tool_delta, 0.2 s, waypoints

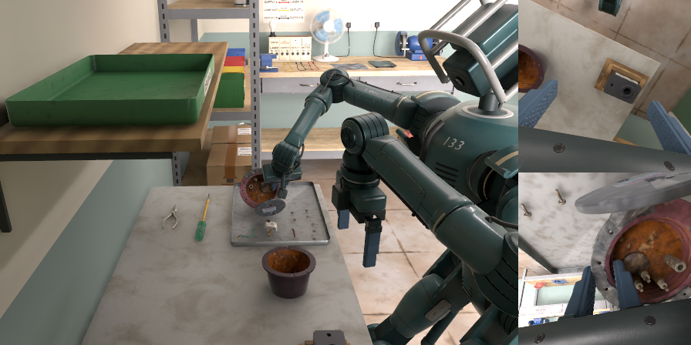R 57 615 1336, -6 75 66, -98 7 -17, 23. L 171 449 737, 2 100 6, 21 6 -97, 110. Base. Camera 703, 0 39 92, 100 1 0

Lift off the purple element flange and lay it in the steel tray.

R500500499500500500477 L498514493497500529500
